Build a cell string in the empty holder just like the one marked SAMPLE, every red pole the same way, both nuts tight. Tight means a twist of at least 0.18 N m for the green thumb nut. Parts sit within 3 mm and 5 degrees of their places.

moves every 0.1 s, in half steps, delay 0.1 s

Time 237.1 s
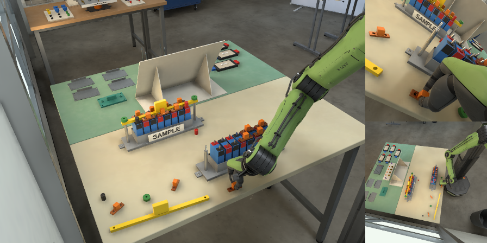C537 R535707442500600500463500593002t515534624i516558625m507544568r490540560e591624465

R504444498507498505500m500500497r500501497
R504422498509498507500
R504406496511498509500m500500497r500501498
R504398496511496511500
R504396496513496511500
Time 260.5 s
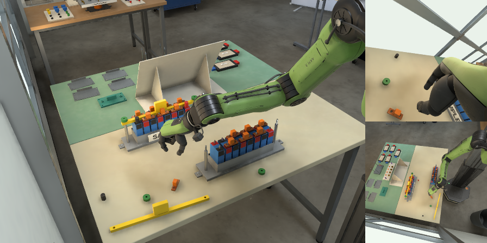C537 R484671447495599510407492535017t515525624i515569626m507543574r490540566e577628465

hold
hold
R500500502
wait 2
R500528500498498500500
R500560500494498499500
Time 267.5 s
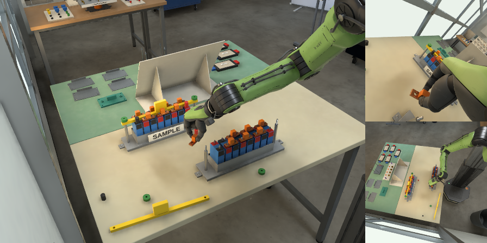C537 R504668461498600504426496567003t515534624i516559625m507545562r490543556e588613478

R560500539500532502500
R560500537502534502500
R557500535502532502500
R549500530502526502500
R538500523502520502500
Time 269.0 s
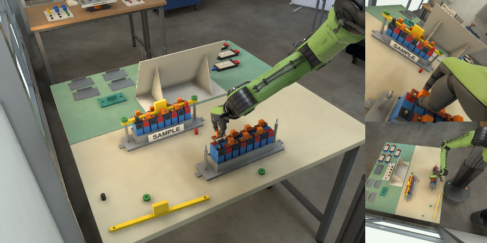C537 R523675473501600504462497592003t516534624i516559625m507545562r490543556e596608483

hold
hold
R502500500500498500500
R502500500502496498500
R500502500502496496500
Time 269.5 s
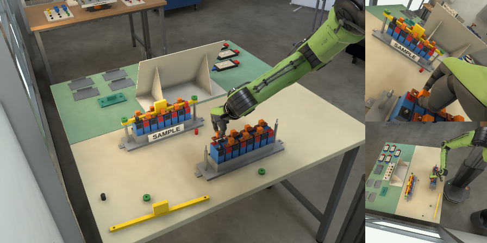C537 R524676473501600504461497592003t516534624i516559625m507545562r490543556e597608483

R500504500
R500506500
R500510500498498500500
R500512500
R500510500
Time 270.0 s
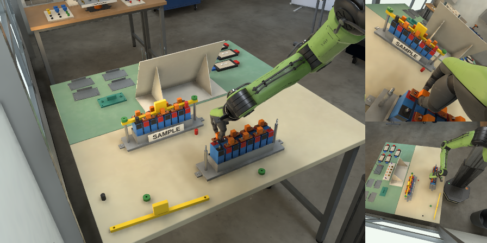C537 R524677474502600503459498591003t516534624i516559625m507545562r490543556e597609482

R500510500498500498500
R500512500
R500508500
R500504498
hold
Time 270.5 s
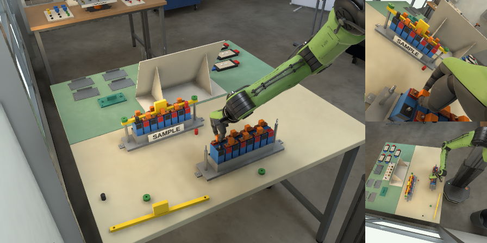C537 R524680474503600502459499591003t516534624i516559625m507545562r490543556e597610481

hold
Rt501513496i502487495
Rt500505498i500494498
Rt500499500i500501500
Rt500498500i500502500
Rt500497500i500503500
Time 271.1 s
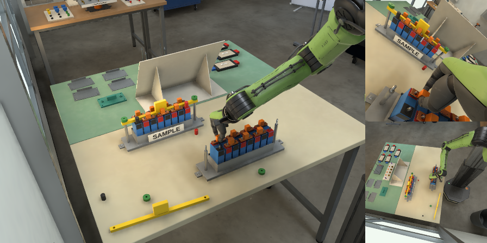C537 R524680474503600502459499591004t516533624i516560625m507545562r490543556e597610481

Rt500496500i500503500
Rt500494500i500506500m500499504r500499504
Rm500499506r500497506
Rt499496500i499504500m499500507r500498507
Rm499500506r500499506
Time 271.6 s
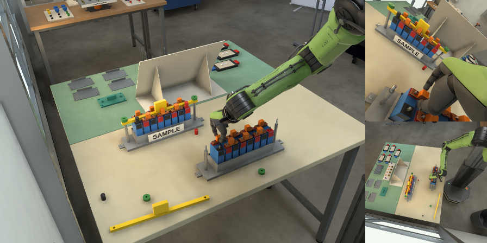C537 R524680474503600502459499591013t516527624i516567625m507544566r490541559e597610481

Rm500500505
R500492500m500499503r500500502
R500480500502500502500m500500502r500500501
R496464496504498502500
R485450489506494503500
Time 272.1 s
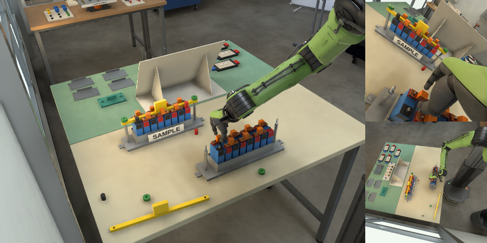C537 R524678474503600503459498591016t515525624i515569625m506543573r490540565e597609482

R464460479502484502500m500500501
R441482467498474500500
R428496458496468498500
R426498457496466498500
R426498455496466500500
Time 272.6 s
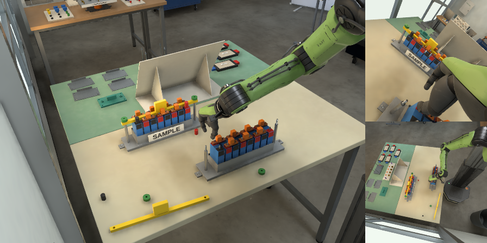C537 R512671467501600504443497582016t515525624i515569625m506543574r490540566e591611480

R428500454498466500500
R429500452498466500500
R429500450500468502500
R427500450500468502500
R427500448502466502500
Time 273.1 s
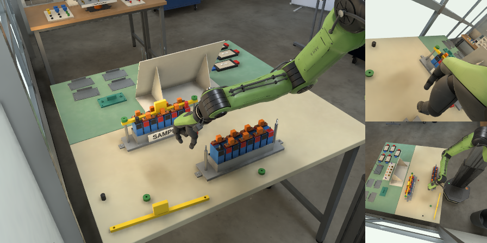C537 R493671454501600502421499561016t515525624i515569625m506543574r490540566e581620468

R429500446502466502500
R431500446502468502500
R439500451504472504500
R452498460504476504500
R472498476502486502500
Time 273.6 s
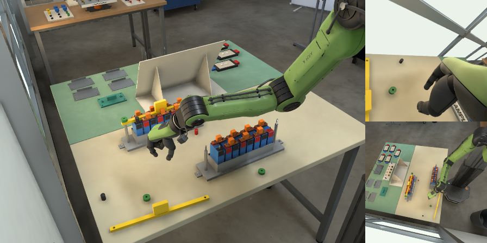C537 R474671440499600505406497535016t515525624i515569625m506543574r490540566e569625453

hold
hold
R502500500
hold
B504500492
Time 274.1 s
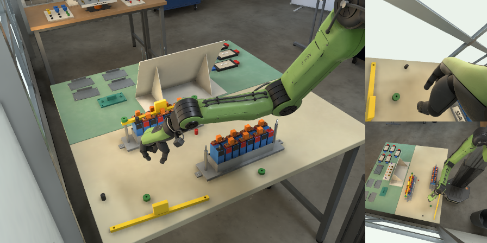C537 R470671437498600505404496529016t515525624i515569625m506543574r490540566e566626450

B511500478
B516500466
B515500468
R498502502 B508500482
R502498500 B509500496
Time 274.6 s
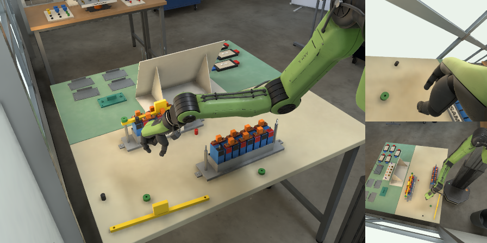C537 R469671448498600506407496536016t515525624i515569625m506543574r490540566e566626453

B519500502
B533500502
B546500502
B555500503
B560500503
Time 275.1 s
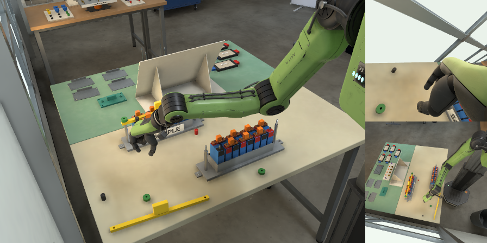C537 R458670445497600505407496537016t515525624i515569625m506543574r490540566e553626450

R502500500 B560500503
B555500502
B546500502
B534500501
B521500501
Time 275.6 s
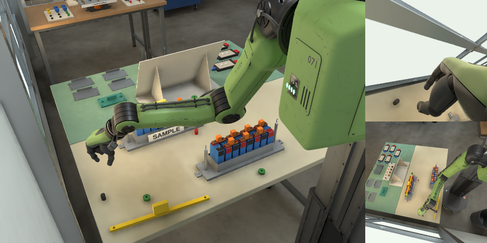C537 R427671437498600506407496536016t515525624i515569625m506543574r490540566e524626443

hold
hold
hold
hold
hold
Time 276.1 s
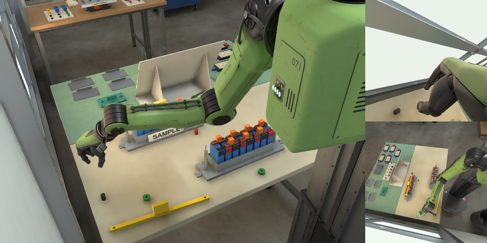C537 R422671436498600505407496536016t515525624i515569625m506543574r490540566e518626441

hold
R500508500e500508500
R504522500e500524500
R502536500e500538500
R500542500e500544500
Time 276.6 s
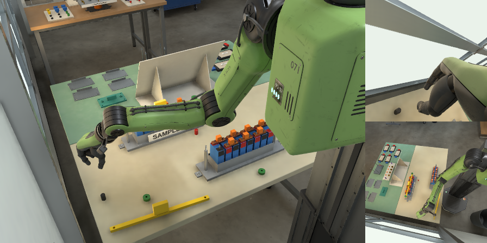C537 R422673436498600506407496536016t515525624i515569625m506543574r490540566e519628442

R498536498e500536500
R500520498e500520500
hold
hold
hold
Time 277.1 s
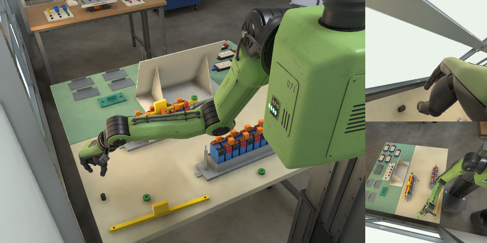C537 R422680436498600505407496536016t515525624i515569625m506543574r490540566e519635442

hold
R498530498498498498500
R500562496496496498500
R502586496494496499500
R502594498494496499500
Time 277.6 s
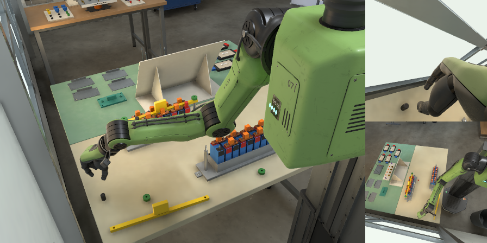C537 R422687435499600504406497535016t515525624i515569625m506543574r490540566e519636440

R500584498
R500564500496498498500
R500542500
R500528502
R500514502
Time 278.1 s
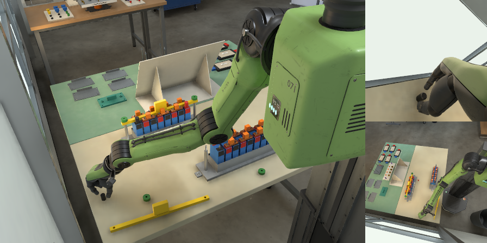C537 R422707434500600500405500533016t515525624i515569625m506543574r490540566e516637434

hold
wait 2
Rt500504500i500496500
hold
Ri500496500
Rt500503500i500496500
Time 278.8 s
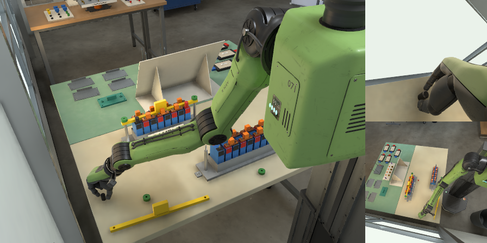C537 R422708435500600500405500532011t515528624i515566625m506543574r490540566e515637434

Ri500496500
Rt500503500i500496500
Rt500503500i500496500
Rt500503500i500496500
Rt500499500i500499500
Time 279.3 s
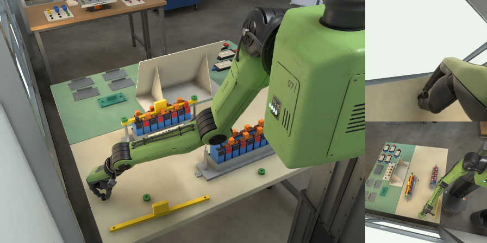C537 R422708435500600500405500532005t515531624i515561625m506543574r490540566e515637434

Rt500504499i501495498m500500499
Rt501510497i502490496m500500497r500500497
Rt501514496i502488496
Rm500500497r500500497
Rt501513496m500500497r500500497
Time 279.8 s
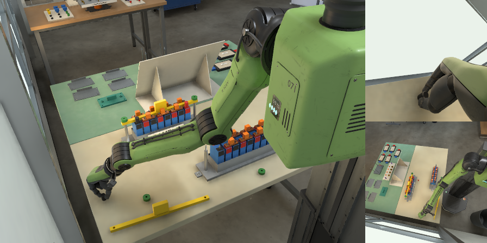C537 R422708435500600500405500532003t515533624i516558625m506543571r490540563e515637434

R500494500i502488496m500500497
R500484500m500500497r500500497
R500464498502500502500m500500497r500501497
R502440498502502502500
R502420498504502502500m500500497r500501498
